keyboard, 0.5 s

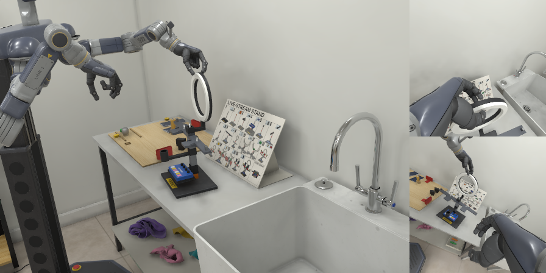R -346 333 1305, -8 98 16, 90 0 44, 35, tips 15 22 125, 23 71 125, 7 72 125, -10 41 66, -22 39 59. L -56 356 1666, 20 81 -55, -93 -1 -36, 24, tips 15 -26 124, 24 -66 125, 6 -66 126, -10 -43 56, -22 -42 51. Base. Camera 828, -3 36 93, 100 8 0

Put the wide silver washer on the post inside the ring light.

L> a9 r33 w22 index 0 -3 0 middle 0 -3 0 ring 0 1 3 little 1 2 5
